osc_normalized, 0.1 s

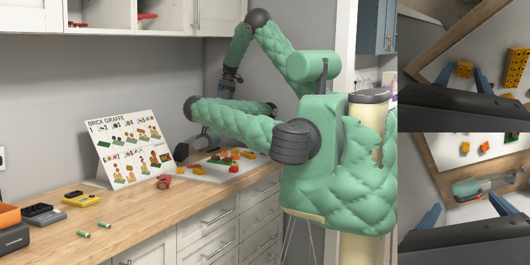R 732 -468 259, 11 14 -98, -1 99 14, 110. L 465 -442 32, 1 0 -100, 75 66 0, 50. Camera -545 1833 576, 52 -84 -18, -85 -53 0

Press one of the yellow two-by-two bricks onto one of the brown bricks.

[0.000, 0.000, 0.000, 0.000, 0.000, 0.000, -1.00, 0.004, 0.003, 0.001, 0.000, 0.000, 0.000, 0.57]
